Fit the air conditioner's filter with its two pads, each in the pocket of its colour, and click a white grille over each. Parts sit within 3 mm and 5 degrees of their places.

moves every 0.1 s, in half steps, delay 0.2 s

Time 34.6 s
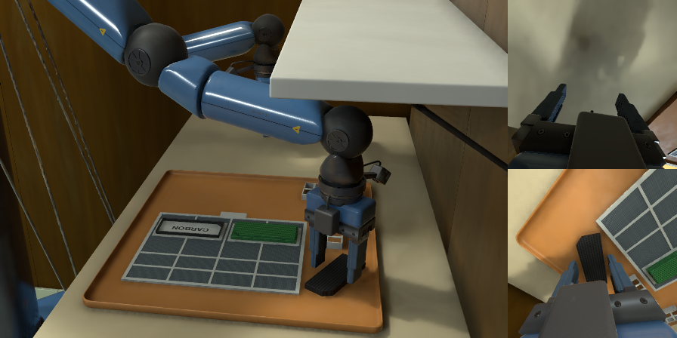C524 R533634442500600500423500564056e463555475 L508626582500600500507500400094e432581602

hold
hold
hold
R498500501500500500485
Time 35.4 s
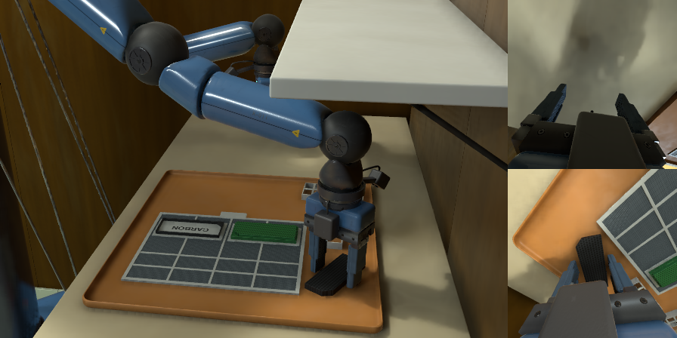C524 R533635442500600500423500564053e463555475 L508626582500600500507500400094e432581602

R500498500500500500496
R500490500
R500476500
R492468507500492500500
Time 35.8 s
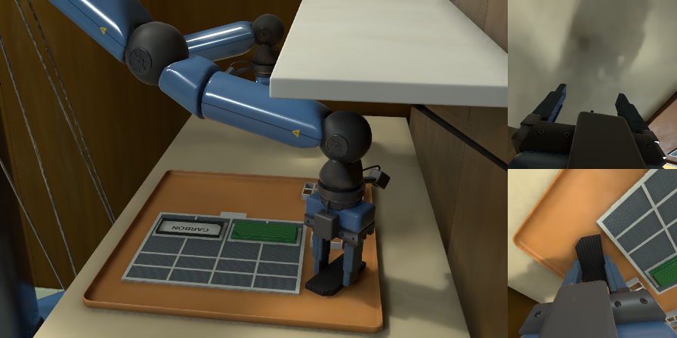C524 R533635442500600500423500564043e463555475 L508626582500600500507500400094e432581602

R481468516500478500500
R460474529501460502500
R441482540501440504500
R426492548500426504500
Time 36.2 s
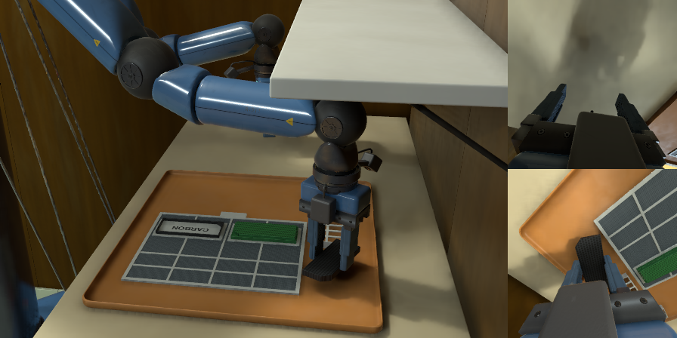C524 R530629444500600499416500554043e459561477 L508626582500600500507500400094e432581602

R419498551500418504500
R415500552500414504500
R413502553500412504500
R413500551498412505500
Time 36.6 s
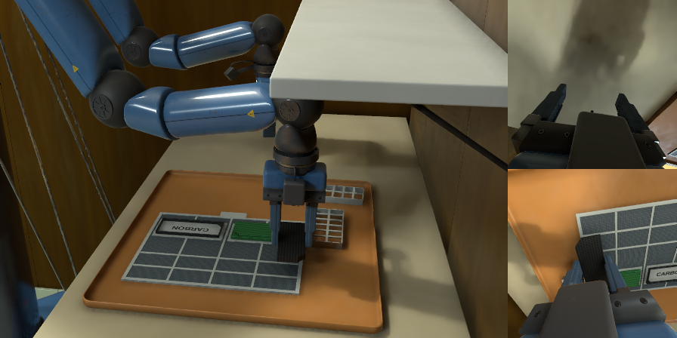C524 R516627453499600499400499508043e444576486 L508626582500600500507500400094e432581602

R414494548498414505500
R414494548497414503500
R411500547497412503500
R416508543497418503500
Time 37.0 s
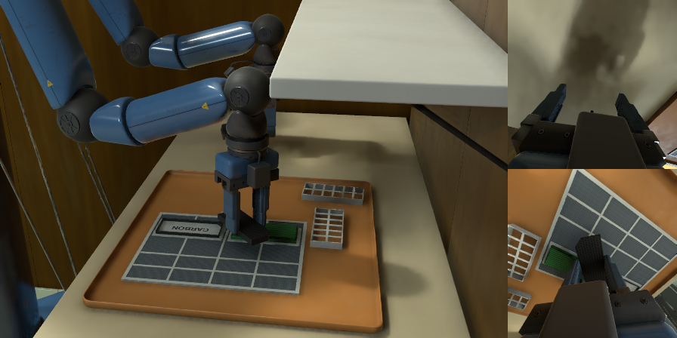C524 R495626466498600495421496439043e426587495 L508626582500600500507500400094e432581602

R427512539498426501500
R441516531498440501500
R457520521498458501500
R473518513498474501500
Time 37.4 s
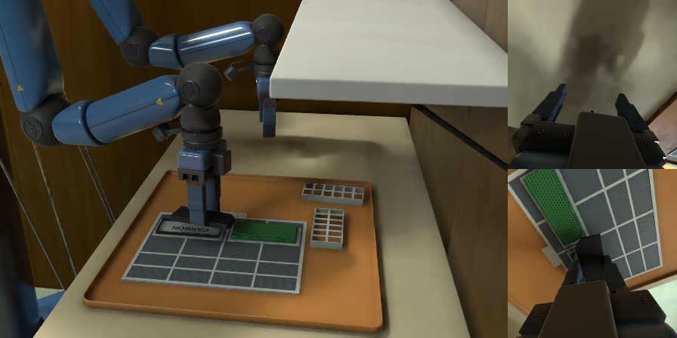C524 R478628475501600493469493405043e406592503 L508626582500600500507500400094e432581602

R490510506500486500500
R496504501
hold
hold
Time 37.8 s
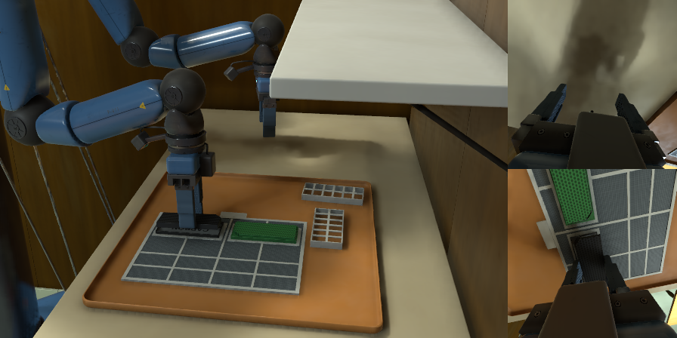C524 R473631478502600492487492401043e398593506 L508626582500600500507500400094e432581602

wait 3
R501500504
R501502508
hold
hold
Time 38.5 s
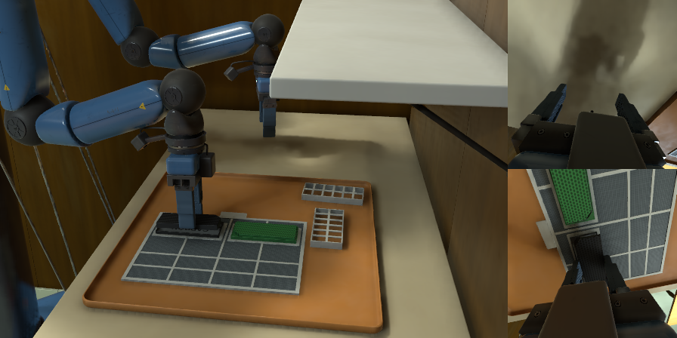C524 R473631478502600492486493401043e398593506 L508626582500600500507500400094e432581602

R500502500
R499504503
R497506503
R497504503
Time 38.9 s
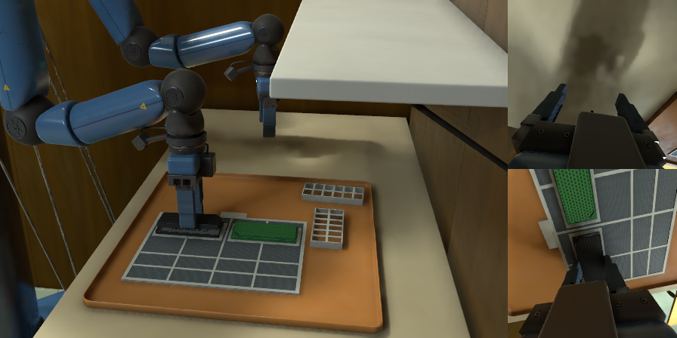C524 R473631479502600492486492401043e397593506 L508626582500600500507500400094e432581602

R497504503
R497504503
R497504503
R498504501503500501500
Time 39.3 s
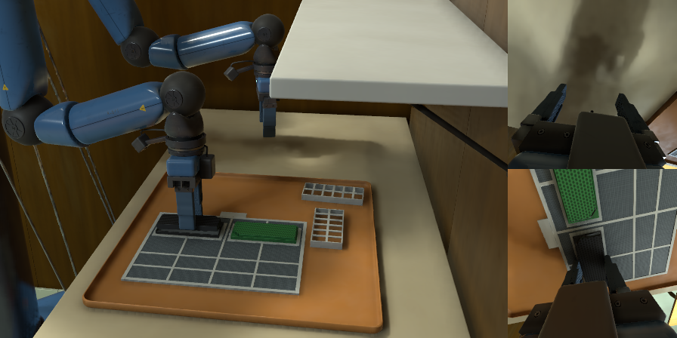C524 R472632479502600492486492401043e396593506 L508626582500600500507500400094e432581602

R499504498510500503500
R501504497514500503500
R502504499510500503500
R502500499
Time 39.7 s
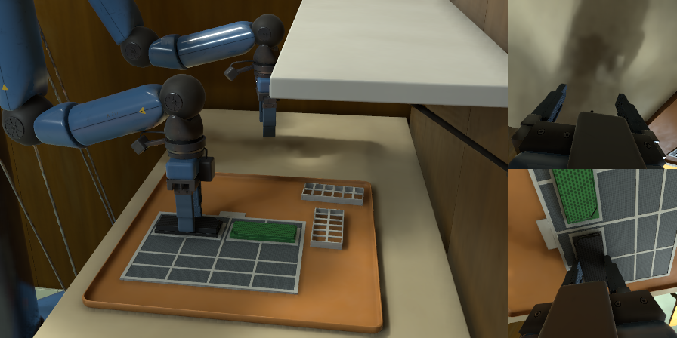C524 R472633480502600494486494401043e397593506 L508626582500600500507500400094e432581602

R500498500
hold
R500500500500500500510
R500500500500500500509
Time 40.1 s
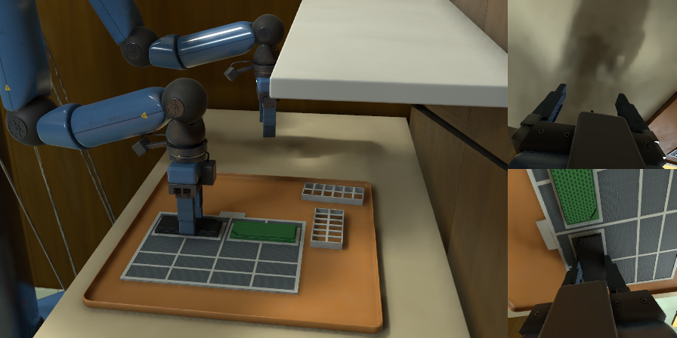C524 R472634479500600500486500401043e399593505 L508626582500600500507500400094e432581602

hold
hold
R500496500
R498484501
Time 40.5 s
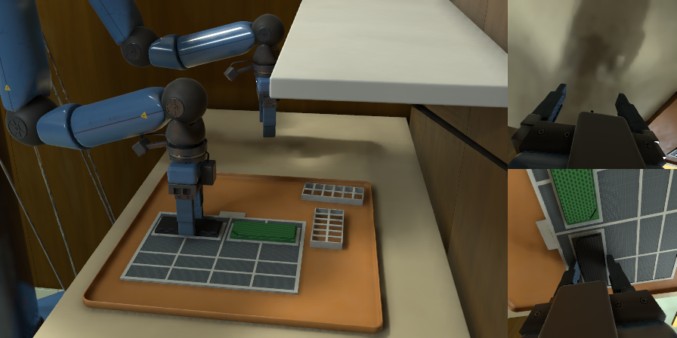C524 R472634479500600500486500401052e399593505 L508626582500600500507500400094e432581602

R503472501
R518472502
R534478506500502500515
R558484512
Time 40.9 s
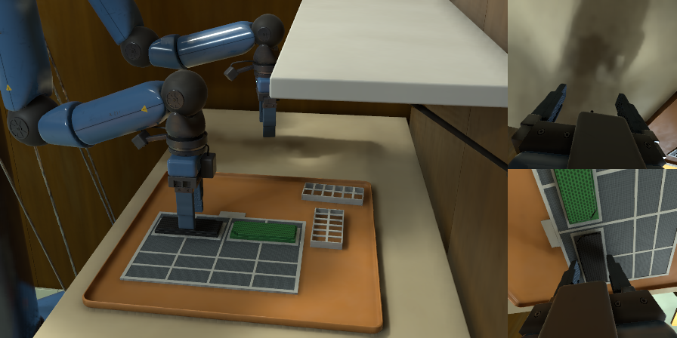C524 R473630479500600500486500401052e399593505 L508626582500600500507500400094e432581602

R577488517500502500500
R590492523500502500500
R595496530500502500500
R598500537502502499500
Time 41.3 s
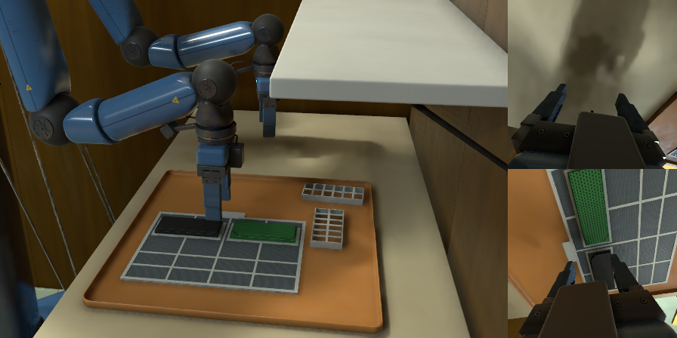C524 R487627482500600499485499401067e411591502 L508626582500600500507500400094e432581602

R598502542502504499500
R596502549
R594500554499502498500
R593500558499504498500
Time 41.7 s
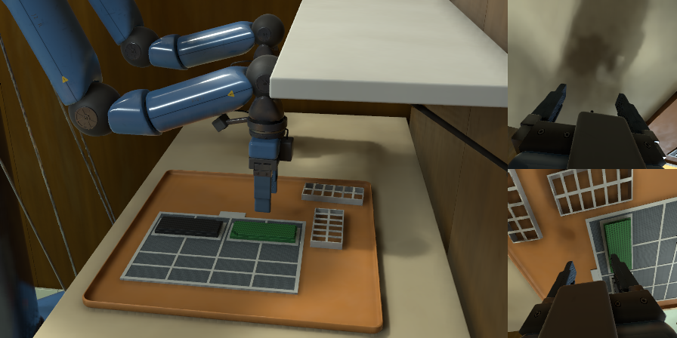C524 R509627491499600500482500402067e429586501 L508626582500600500507500400094e432581602

R590500562
R581500561
R569500557502502499500
R550502545
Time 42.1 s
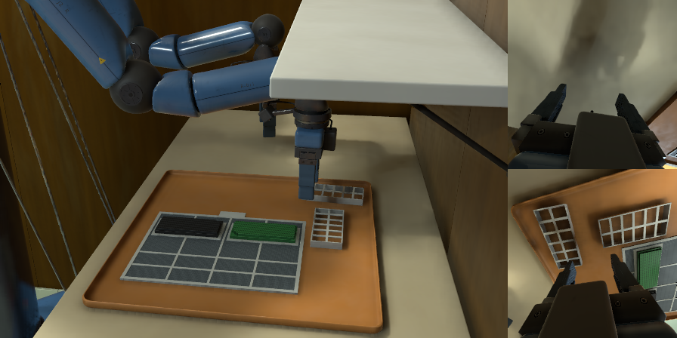C524 R529627504499600499481499402067e448577505 L508626582500600500507500400094e432581602

R534504532499502498500
R519504516
R507500506
R503500501
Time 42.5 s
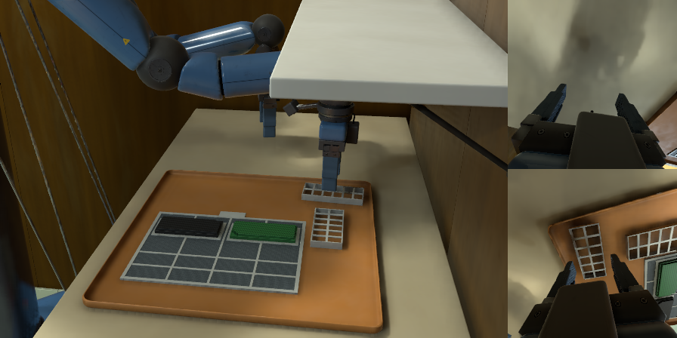C524 R539628513499600499479499402067e459567509 L508626582500600500507500400094e432581602

hold
hold
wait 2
R502512499
R504526499502500499500
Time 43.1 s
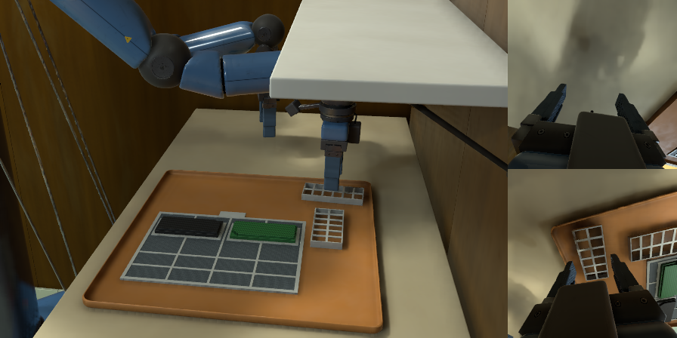C524 R540628513500600499479499402067e460566510 L508626582500600500507500400094e432581602

R503528497
R501524497
R500516500
R499508503
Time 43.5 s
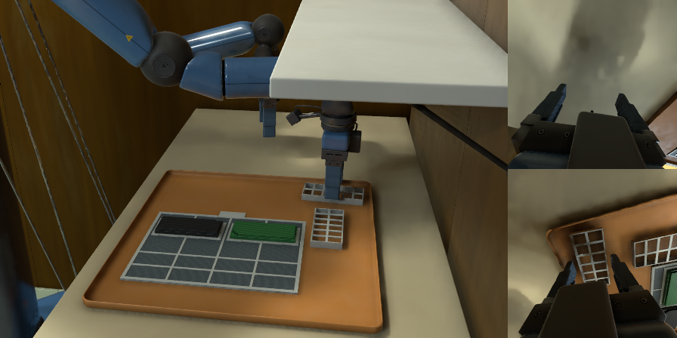C524 R540634513500600500479500402067e461565509 L508626582500600500507500400094e432581602

hold
hold
hold
R499500498500500500485
hold
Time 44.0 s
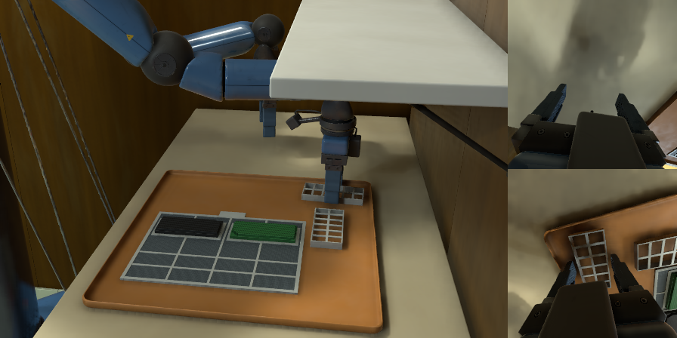C524 R540635513500600500479500402067e461565509 L508626582500600500507500400094e432581602

hold
hold
R500498500500500500496
hold
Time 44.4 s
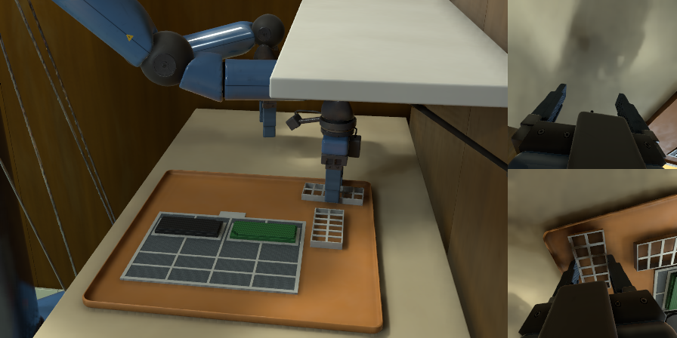C524 R540635513500600500479500402054e461565509 L508626582500600500507500400094e432581602

R500490500
R500476500
R495468491
R482468475500498500500
R467476455502498499500
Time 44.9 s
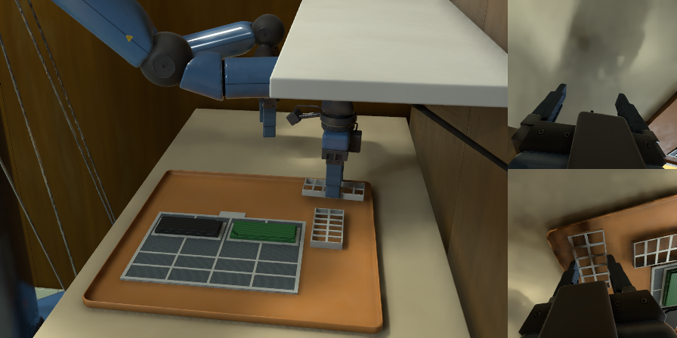C524 R541633513500600500479500402054e461565509 L508626582500600500507500400094e432581602

R455484434504498499500
R441492420504496499500
R431498415502496499500
R426500419502496499500
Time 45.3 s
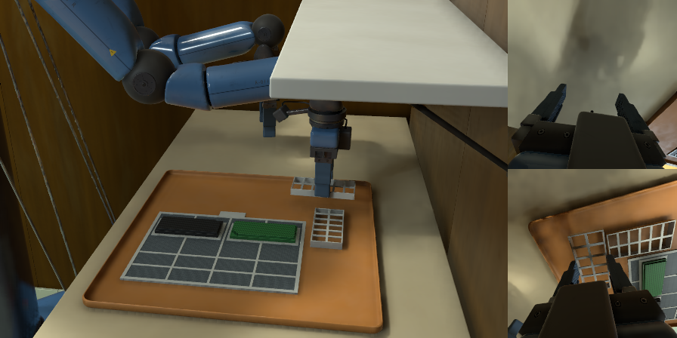C524 R532627501501600502481502402054e454572505 L508626582500600500507500400094e432581602

R424500425502496499500
R426502432502496499500
R433504442502496499500
R445510457502496499500
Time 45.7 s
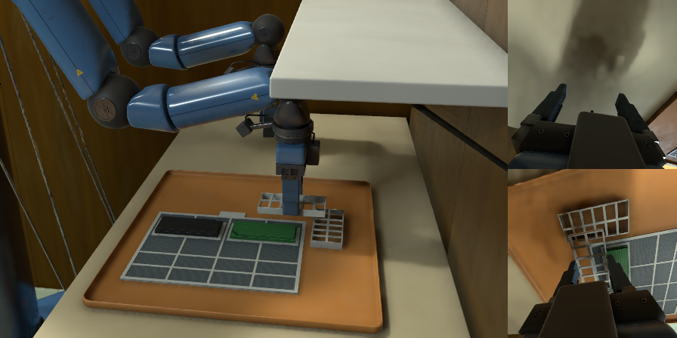C524 R516627484503600504484505401054e439581498 L508626582500600500507500400094e432581602

R459516471502498499500
R474516482
R488510492
hold
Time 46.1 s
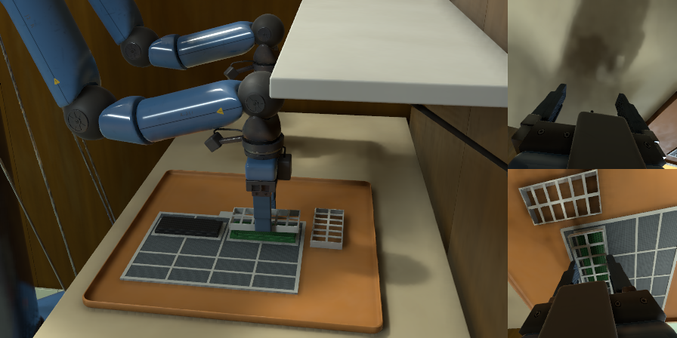C524 R505630475504600506486506401054e429586496 L508626582500600500507500400094e432581602

hold
R500500500
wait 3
R500504500
R501510502502500499500
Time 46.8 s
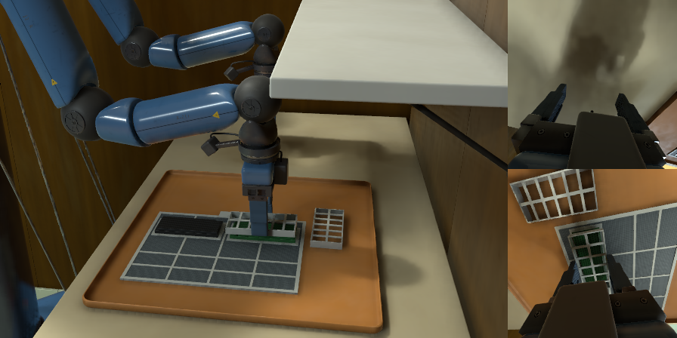C524 R504631474503600506486506401054e428586496 L508626582500600500507500400094e432581602

R503510503
R503506503
R503502503
R503502501
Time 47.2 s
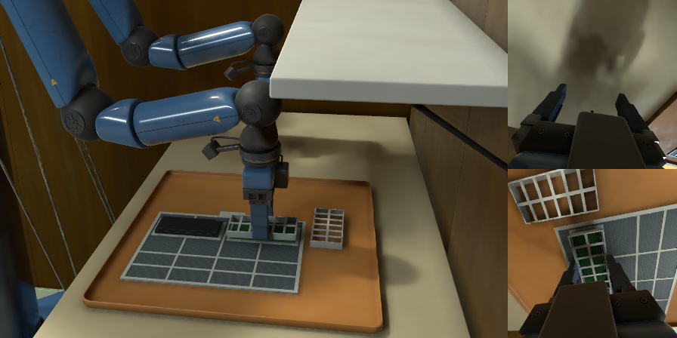C524 R505632475504600507486507401054e427586496 L508626582500600500507500400094e432581602

R503502501
R501504502498500501500
R498506501493500503500
R498506501490500506500
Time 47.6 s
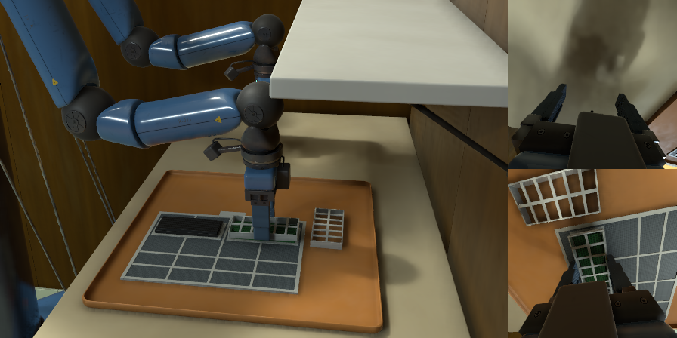C524 R505633475504600506486507401054e428586496 L508626582500600500507500400094e432581602

R498504501493500505500
hold
R500500500500500500500
hold
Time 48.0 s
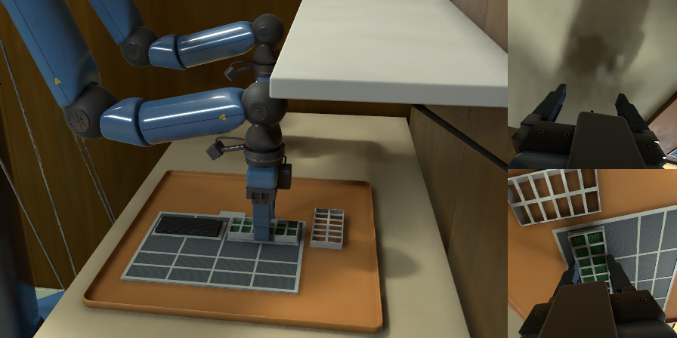C524 R505634475501600501486501401054e429586497 L508626582500600500507500400094e432581602

R500500500500500500510
R500500500500500500508
L500500500
hold
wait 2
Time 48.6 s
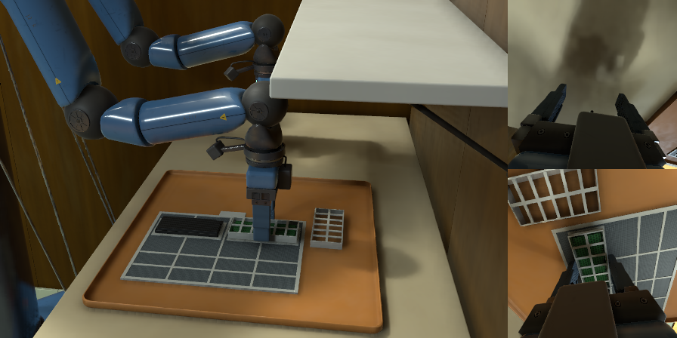C524 R505634475500600500486500401063e429586497 L508626582500600500507500400094e432581602

R500498500
R498490501
R498482501
R498484501
R500492500
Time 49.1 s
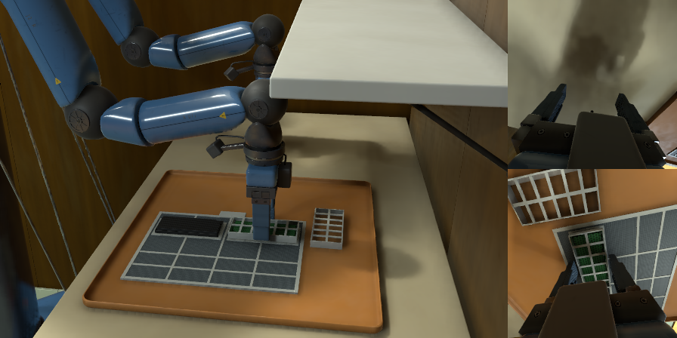C524 R505633475500600501486501401062e429586497 L508626582500600500507500400094e432581602

R500496500
R500498500498500501479
hold
hold
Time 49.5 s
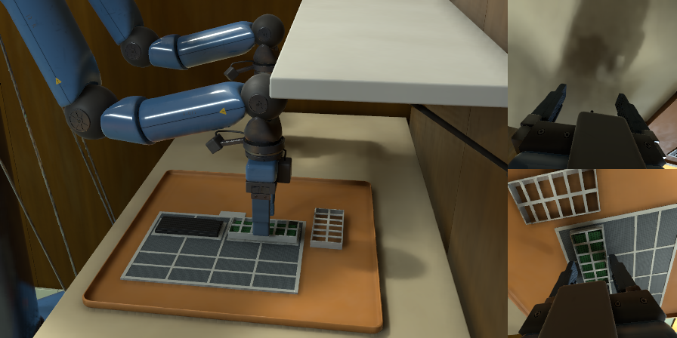C524 R505631475500600500486500401062e429586497 L508626582500600500507500400094e432581602

hold
hold
hold
R500500500
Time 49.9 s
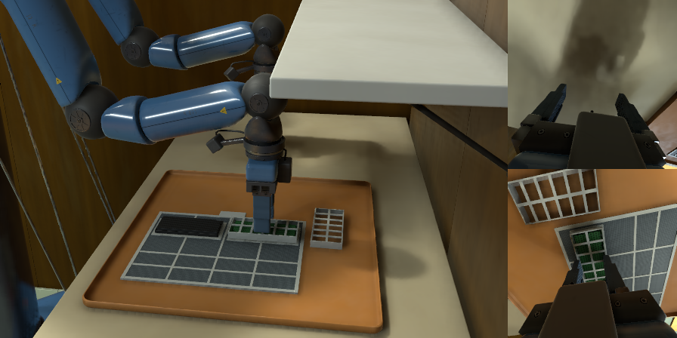C524 R505631475500600500486500401041e429586497 L508626582500600500507500400094e432581602

R500506500
R500514500
R498520501
R497524499
R497534499
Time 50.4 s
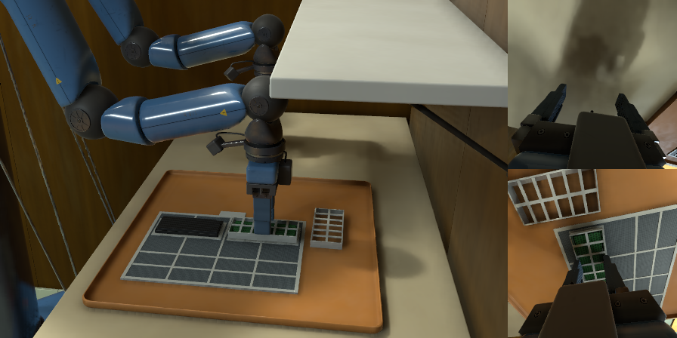C524 R505632475500600500486500401041e429586497 L508626582500600500507500400094e432581602

R497540499
R498540501
R497538499
R497524499
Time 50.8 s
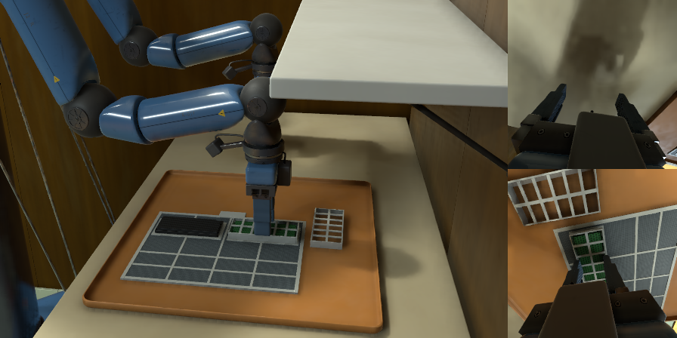C524 R505633475502600499486500401041e429586497 L507626582501600500507500400094e432581602

R496508500
R498494501
R498484501
R498484501
